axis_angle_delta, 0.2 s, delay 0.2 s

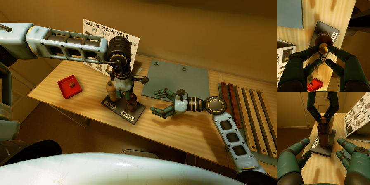R 360 -39 158, 12 92 -38, 99 -13 0, 65, tips 19 -41 131, 19 41 131, -19 40 131, -19 -41 131. L 375 98 182, 0 0 -100, -100 4 0, 19, tips 19 17 131, 19 -18 131, -19 -12 129, -19 12 129. Base. Camera 122 9 607, 53 7 -84, 13 -99 0

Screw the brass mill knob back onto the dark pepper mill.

right position: 0.0 0.0 0.0; gripper: 6.6; thumb: 0.0 0.0 0.0; index: 0.0 0.0 0.0; middle: 0.0 0.0 0.0; ring: 0.0 0.0 0.0
left position: 1.6 -1.0 0.0; rotation: 0.00 -0.01 -1.00 59.5; gripper: 0.4; thumb: 0.0 -0.4 -0.1; index: 0.0 0.7 -0.2; middle: 0.0 0.1 0.0; ring: 0.0 -0.2 -0.1
base: 0.0 0.0 0.0
